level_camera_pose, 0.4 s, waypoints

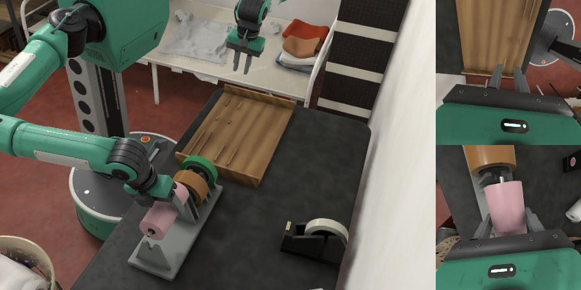R -104 847 695, 35 93 13, 89 -29 -36, 66. L 96 767 1217, -9 100 4, -92 -10 37, 26. Camera 992, 2 67 74, 100 -3 0
R474712424535593513589471464066 L524692554491600504408490537026

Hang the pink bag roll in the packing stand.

R474718424535593514589472464056
